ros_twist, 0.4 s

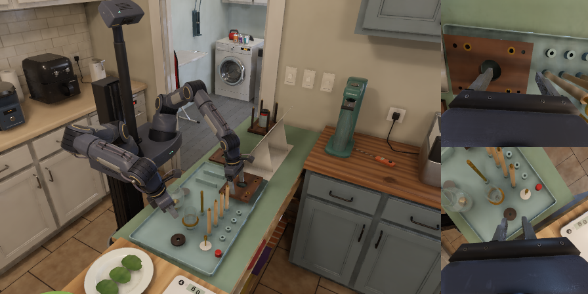R 559 -413 1058, 19 34 -92, 86 -50 0, 31. L 627 -22 939, 20 1 -98, 5 -100 0, 94. Base. Camera 1095 -1044 1817, -41 75 -51, 87 49 2

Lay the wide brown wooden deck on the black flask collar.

right_twist: {linear: {x: 0.000, y: 0.000, z: 0.000}, angular: {x: 0.00, y: 0.00, z: 0.00}}
right_gripper: {position: 0.031}
left_twist: {linear: {x: -0.007, y: -0.004, z: -0.047}, angular: {x: -0.01, y: 0.02, z: 0.00}}
left_gripper: {position: 0.094}
cmd_vel: {linear: {x: 0.000, y: 0.000}, angular: {z: 0.000}}
